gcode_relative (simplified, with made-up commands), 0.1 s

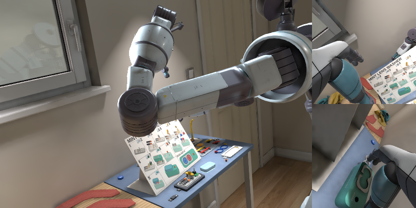R 847 26 54, 26 4 -96, -8 100 2, 119, tips 22 -29 142, 30 146 144, 6 147 145. L 536 273 559, 0 0 -100, -100 0 0, 119, tips 22 14 152, 30 -130 154, 6 -130 154. Base. Camera -348 1169 740, 69 -69 -24, -72 -68 -14

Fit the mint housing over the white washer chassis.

T1 G91 G1 X-0.2 Y0.3 Z-5.0 A0.0 B0.2 C0.0 S119.0
